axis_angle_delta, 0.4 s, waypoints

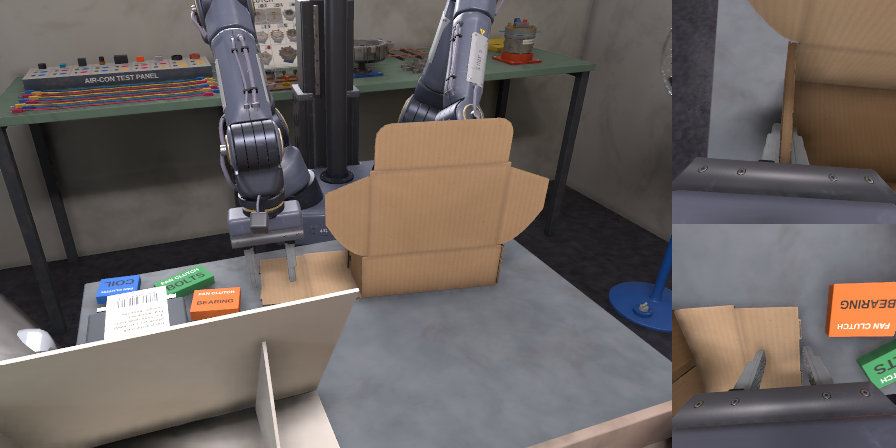R 495 -227 14, 0 6 -100, -5 -100 -6, 50. L 496 127 22, 58 -4 -82, -7 -100 0, 8. Base. Camera 1225 -286 495, -86 19 -47, 22 97 -1

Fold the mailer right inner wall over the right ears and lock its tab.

right position: 0.1 0.8 -0.1; rotation: 0.59 0.34 -0.73 1.2; gripper: 5.0
left position: 0.2 0.2 -0.6; rotation: -0.23 -0.55 0.80 1.1; gripper: 0.6
base: 0.0 0.0 0.0
